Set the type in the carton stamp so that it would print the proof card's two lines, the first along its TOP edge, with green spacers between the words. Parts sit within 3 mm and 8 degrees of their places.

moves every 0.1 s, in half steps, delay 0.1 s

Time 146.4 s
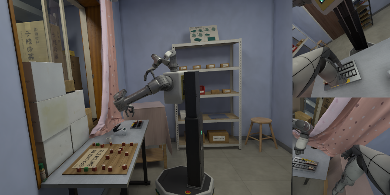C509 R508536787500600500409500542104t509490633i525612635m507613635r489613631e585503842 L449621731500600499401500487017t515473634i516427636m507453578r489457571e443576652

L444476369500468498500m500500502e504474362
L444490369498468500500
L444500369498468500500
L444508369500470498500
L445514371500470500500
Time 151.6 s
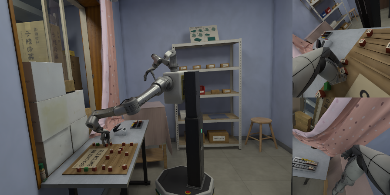C509 R508536787500600500409500542104t509490633i525612635m507613635r489613631e585503842 L409648618500600501451500413010t516467634i516430635m507453580r489457571e471568575

Lt501490497i502510497m500500497r500499498
Lt501483494i503517494r500500497
Lt501481494i503519493m500500496r500500497
L502496500t502481494m500500497r500500497
L502490500t502481494m500500497r500500497
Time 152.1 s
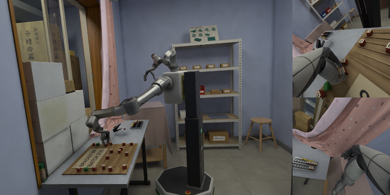C509 R508536787500600500409500542104t509490633i525612635m507613635r489613631e585503842 L409648618500600501451500413007t516466634i517432635m507453577r489457568e471568575

L504480499t502481494m500500497r500500497
L504466501t502481494m500500497r500499497
L505452505t502481494m500500497r500499497
L509440519500504500500t502481494m500500497r500499497
L515434534498508502500t501481494m500500497
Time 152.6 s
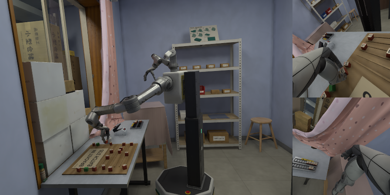C509 R508536786500600500409500542104t509490633i525612635m507613635r489613631e585503842 L409640619500600500451500413007t516466634i517432635m507453572r489455563e472564573

L527430563499516504500t501481494m500500497r500499498
L539430589501522506500t501481494m500499497e488472502
L547436610501528506500t501481494r500498499e480484513
L553446624499530508500t501481494e472504526
L555462629501532508500t501481494e463520540
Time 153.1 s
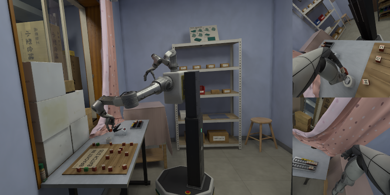C509 R508536787500600500409500542104t509490633i525612635m507613635r489613631e585503842 L418622641494600500435496424008t516466634i517432635m507452568r489454560e470556572

L557474629503532508500t501481494
L555486629503532508500t501481494
L555494629503532508500t501481494
L555498627503532508500t501481494
L555500627503532508500t501481494
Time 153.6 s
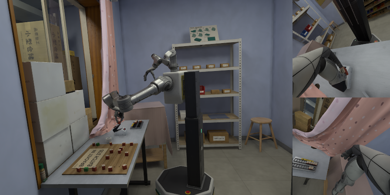C509 R508536787500600500409500542104t509490633i525612635m507613635r489613631e585503842 L432618676487599503416490447008t516466634i517432635m507452568r489453560e459564587

L555500627505532507500t501481494
L555500627505532509500t501481494
L555504627505532509500t501481494
L555512627507532507500t501481494
L555520625507532507500t501481494
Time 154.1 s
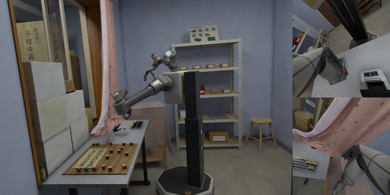C509 R508536787500600500409500542104t509490633i525612635m507613635r489613631e585503842 L446619712481598511405484474008t516466634i517432635m507452568r489453560e447575616

L555526623507532507500t501481494
L552532618509530507500t501481494
L548536608509528505500t501481494
L539536587507522505500t501481494
L527536561505516503500t501481494
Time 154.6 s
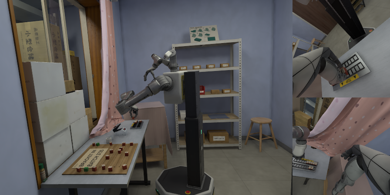C509 R509536787500600500409500542104t509490633i525612635m507613635r489613631e585503842 L459628745481596522402480501008t516466634i517432635m507452568r489453560e446582649

L513532532504510501500t501481494
L506530511t501481494
L502524500t501481494
L502518498t501481493
L500512498t501481493
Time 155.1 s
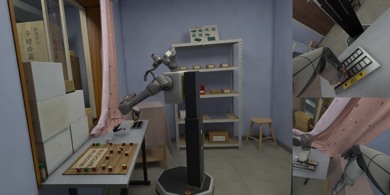C509 R508536787500600500409500542104t509490633i525612635m507613635r489613631e585503842 L462636752481595524402479506008t516466634i517432635m507452568r489453560e449586658

L500508498t501481494
Lt501481494
L502500498t501481494
Lt501481494i503518494
Lt501481494
Lt501481494
Lt501481494
Lt501481494
Lt501481494
L499500494t501481494
Lt501481494
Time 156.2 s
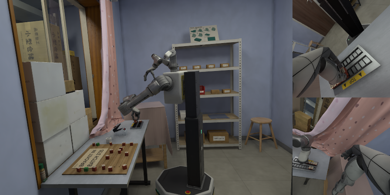C509 R509536787500600500409500542104t509490633i525612635m507613635r489613631e585503842 L462637752481595525402479506008t516465634i516432635m507452568r489453560e449587658

Lt501481494
Lt501481494
Lt501481494
Lt501481494
L502504498t501481494
L500514498498502502500t501481494
L500520500t501481494
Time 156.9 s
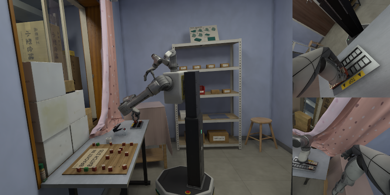C509 R509536787500600500409500542104t509490633i525612635m507613635r489613631e585503842 L461639751481595524402479506008t516465634i516432635m507452568r489453560e449587658

L500518500t501481494
L500514498t501481494
L500508498t501481494
L501504496t501481494
L505502493t501481494
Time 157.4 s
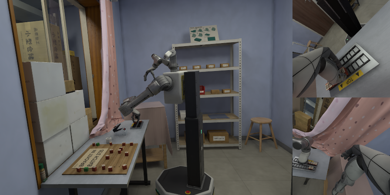C509 R509536787500600500409500542104t509490633i525612635m507613635r489613631e585503842 L461643752480595524403478507008t516465634i516432635m507452568r489453560e450589659

L505500493t501481494
L501500496498500498500t501481494
L498504500491500491500t501481494
L495508507479500483500t501481494
L492510511472500478500t501481494
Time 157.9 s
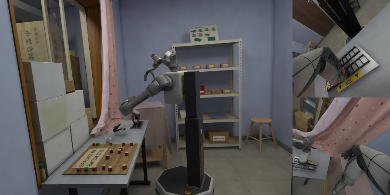C509 R509536787500600500409500542104t509490633i525612635m507613635r489613631e585503842 L461644752486598517401485508008t516466634i517432635m507452568r489453560e451588663

L492510511468500474500t501481493
L493504507475500479500t501481493
Lt501481494
L500498498498500500500t500481494
Lt500481494
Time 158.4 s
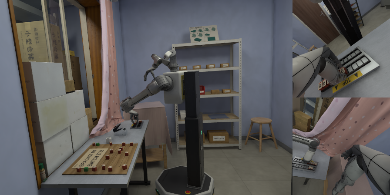C509 R508536787500600500409500542104t509490633i525612635m507613635r489613631e585503842 L460646753501600500400501509008t516466634i517432635m507452568r489453560e452584675

L502498498t500481494
L502498498500500500500t500490497i501509497
Lt500499500i500501500
Lt500501500i500499500
hold
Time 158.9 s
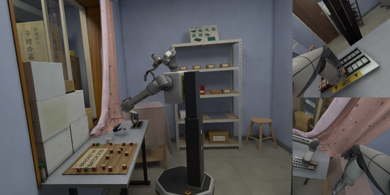C509 R509536787500600500409500542104t509490633i525612635m507613635r489613631e585503842 L460646753500600500400500510009t516467634i516431635m507452568r489453560e452584676

Lt500501500i500499500
hold
Lt499503500i500497500
hold
Lt499503500m500501503r500501502
Lm500501506r500503506
L502494498m500500506r500503507
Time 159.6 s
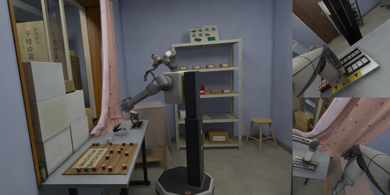C509 R509536787500600500409500542104t509490633i525612635m507613635r489613631e585503842 L460646753500600500400500510015t515471634i516427635m507452568r489453561e452584676

L502488498t500501500m500500503r500502507
L500478498m500502505r500501505
L501466494
L501460482m500501504r500500502
L501460464500498500500
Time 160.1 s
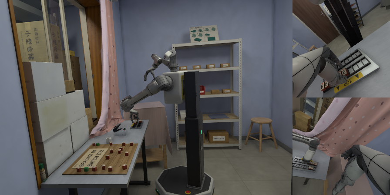C509 R509536787500600500409500542104t509490633i525612635m507613635r489613631e585503842 L460642753500600500400500510015t515472634i516427635m507455577r489457570e451583675

L499470437500494500500m500499502
L497482410500490498500
L498492387500490498500
L497496373500488498500m499499501
L497500367498488498500
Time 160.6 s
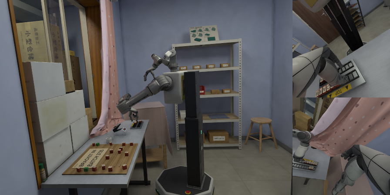C509 R508536787500600500409500542104t509490633i525612635m507613635r489613631e585503842 L460635734500600500400500504016t515472634i516427635m507454579r489457571e447584653

L496500365498488498500
L496500365500488498500e514482364
L497500367500488498500
L496502365498488498500
L497502367498488498500
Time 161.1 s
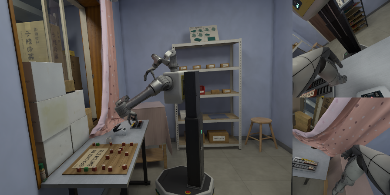C509 R508536787500600500409500542104t509490633i525612635m507613635r489613631e585503842 L459635699500600501400500492016t515472634i517427635m506453580r489457571e450581616

L497500367498486500500
L497500369498488500500
L499500369500488498500
L499498369500488498500
L497498369498488500500
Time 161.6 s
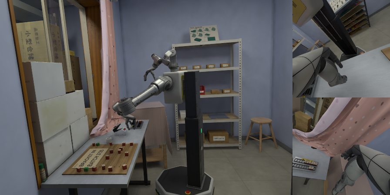C509 R508536787500600500409500542104t509490633i525612635m507613635r489613631e585503842 L458635663500600501402500480016t515472634i517427635m506453580r489457571e464568583

L497500369498488500500
L497500369498488500500
L497498369500488500500
L497498369500488500500
L497498369498488500500
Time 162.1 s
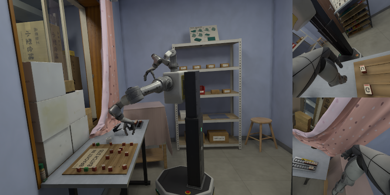C509 R508536787500600500409500542104t509490633i525612635m507613635r489613631e585503842 L457635624500600501405500468016t515472634i517427635m506453580r489457571e482540561

L499498371498488500500
L497498371498488500500
L497498371498488500500
L499498369498488500500
L499498369498488498500
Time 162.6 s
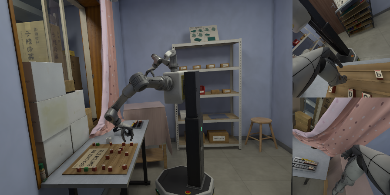C509 R508536787500600500409500542104t509490633i525612635m507613635r489613631e585503842 L457635592500600501409500458016t515472634i517427635m506453580r489457571e488525559

L499498371498488498500
L499500371498488500500
L499500369498488500500
L497500373498488500500
L500502375498490500500e497548494
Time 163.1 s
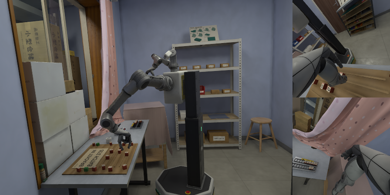C509 R508536786500600500409500542104t509490633i525612635m507613635r489613631e585503842 L456635552500600501416501446016t515472634i517427635m506453580r489457571e491526558

L499508385498490500500
L498514403498492500500
L500518431498494500500
L500520462
L502518484496498501500
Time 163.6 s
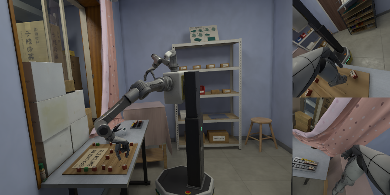C509 R508536786500600500409500542104t509490633i525612635m507613635r489613631e585503842 L455638527500600501420501440016t515472634i517427635m506453580r489457571e490540557

L502514498
L502510502
hold
hold
L500498502500500500500
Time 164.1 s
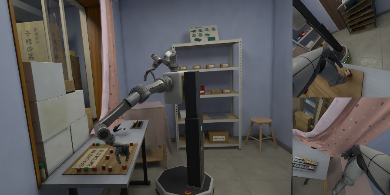C509 R508536786500600500409500542104t509490633i525612635m507613635r489613631e585503842 L455641525500600500421500439016t515472634i517427635m506453580r489457571e489545558

hold
hold
hold
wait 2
L505498503
hold
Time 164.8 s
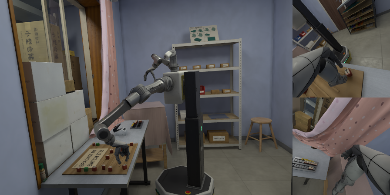C509 R508536786500600500409500542104t509490633i525612635m507613635r489613631e585503842 L455641525500600500421500439016t515472634i517427635m506453580r489457571e489545558

hold
L502496502
hold
L504498499
L507508495500502500500
L511516490500504500500
L509522493500504500500
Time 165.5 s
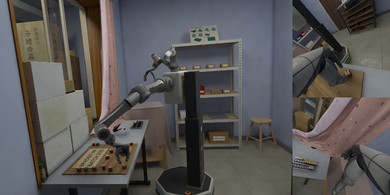C509 R508536787500600500409500542104t509490633i525612635m507613635r489613631e585503842 L456642525500600500420500440016t515472634i517427635m506453580r489457571e489545558

L504522499
L502518502
L502510502
L504504499
hold
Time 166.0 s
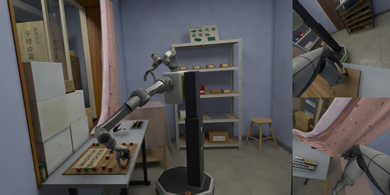C509 R508536786500600500409500542104t509490633i525612635m507613635r489613631e585503842 L457648524500600500419500441016t515472634i517427635m506453580r489457571e489551558

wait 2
Lt501496500i500503500
Lt501495500i500504500
L502498502t501495500i500504500
Lt501496500i500504500
Lt501496500i500505500
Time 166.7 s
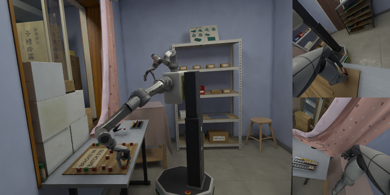C509 R508536786500600500409500542104t509490633i525612635m507613635r489613631e585503842 L457648524500600500419500441010t516467634i517430635m506453580r489457571e489551559

Lt500497499i500504499
Lt501489497i502511497m500500497r500500497
Lt502482494i503517494
Lt502481493i503518493m500500496r500500497
Lt502480493i503519493m500500497r500500497e510512497
Lt502481494m500500497r500500497e521522493
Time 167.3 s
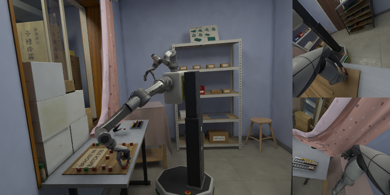C509 R508536786500600500409500542104t509490633i525612635m507613635r489613631e585503842 L457648524500600500419500441007t516466634i518432635m506453577r489457568e489551559

Lt502481494i502519494m500500497r500500497e523526493
Lt502481494m500500497r500499497e523528495
Lt502481494m500500497r500499497e519532495
Lt502481494i502519493m500500497r500499497e520534497
Lt502481494m500500497e518536499
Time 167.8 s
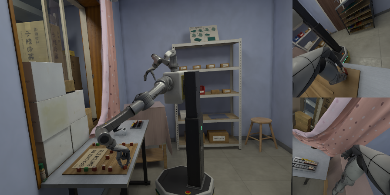C509 R508536786500600500409500542104t509490633i525612635m507613635r489613631e585503842 L457648524500600500419500441007t516465634i517432635m507453572r489456563e495558557

L502498502t502481494m500499497r500499498e514538502
Lt502480494e513542506
L502494502t502480494r500498499e511532504
L504488501t502480493e508506497
L503478504t502480493e507484491
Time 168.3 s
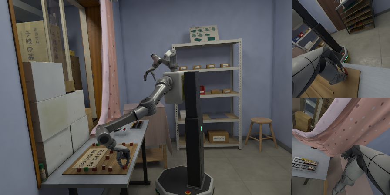C509 R508536786500600500409500542104t509490633i525612635m507613635r489613631e585503843 L457647524500600500419500441008t516466634i517432635m507452568r489454560e499567557

L501464510500498500500t502480493
L503454522500492498500t502480493
L505452546500484498500t502481493
L505454574500476498500t502481493
L505462604501468496500t502481493
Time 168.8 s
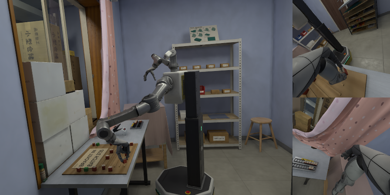C509 R508536786500600500409500542104t509490633i525612635m507613635r489613631e585503842 L457638529501600499423500436007t516465634i517432635m507452568r489453560e506560553

L504474625503462495500t502481494e546478483
L506488635503458495500t501481494e545492487
L506494637505456495500t501481494e541504492
L506498639505456495500t501480494e536510495
L506498639505454495500t501480494e530508496
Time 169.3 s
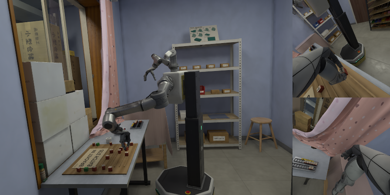C509 R508536787500600500409500542104t509490633i525612635m507613635r489613631e585503842 L457633561505600500449503414008t516466634i517432635m507452568r489453560e519555549

L506498639505454495500t501480494
L506498639508456497500t501480493
L507498641508456497500t501480493
L505498641508454497500t501480493e514518502
L504498639508454497500t501480493e505516503
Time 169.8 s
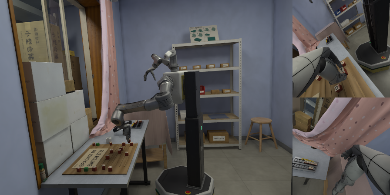C509 R508536787500600500409500542104t509490633i525612635m507613635r489613631e585503842 L458633598509599505488506401007t516466634i517432635m507452568r489453560e525558548

L506500637506456499500t501480493e497516505
L506500637506456499500t501481493e491522505
L506498639508456499500t501481493e488548514
L507496641510456501500t501481493e500594528
L508496634508458503500t501480494e514638551
